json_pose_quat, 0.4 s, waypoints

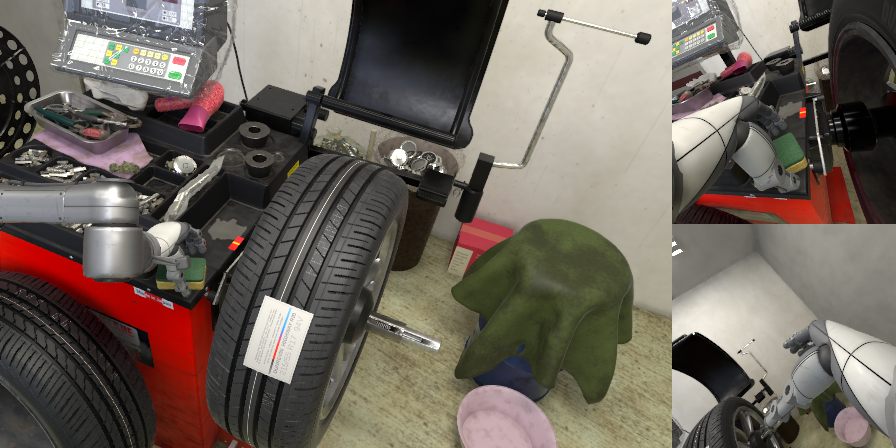R 665 -10 892, -17 99 -2, 94 16 30, 104, tips 9 -10 133, 25 112 135, 7 113 135, -11 113 131. L 281 601 707, 29 14 -95, -5 -98 -17, 75, tips 11 -5 134, 25 -97 135, 6 -96 135, -11 -94 132. Camera 413 -66 1428, 13 74 -66, 99 -7 12
{"right": {"position": [0.665, -0.010, 0.892], "rotation": [0.460, -0.373, -0.608, -0.529], "gripper": 0.104, "thumb": [0.009, -0.010, 0.133], "index": [0.025, 0.112, 0.135], "middle": [0.007, 0.113, 0.135], "ring": [-0.011, 0.113, 0.131]}, "left": {"position": [0.281, 0.601, 0.707], "rotation": [0.079, -0.986, 0.039, -0.144], "gripper": 0.075, "thumb": [0.011, -0.005, 0.134], "index": [0.025, -0.097, 0.135], "middle": [0.006, -0.096, 0.135], "ring": [-0.011, -0.094, 0.132]}}

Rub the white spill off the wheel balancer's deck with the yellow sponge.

{"right": {"position": [0.666, -0.010, 0.892], "rotation": [0.460, -0.372, -0.608, -0.529]}, "left": {"position": [0.280, 0.601, 0.712], "gripper": 0.080, "thumb": [0.011, -0.002, 0.134], "index": [0.025, -0.099, 0.135], "middle": [0.006, -0.099, 0.135], "ring": [-0.011, -0.100, 0.132]}}
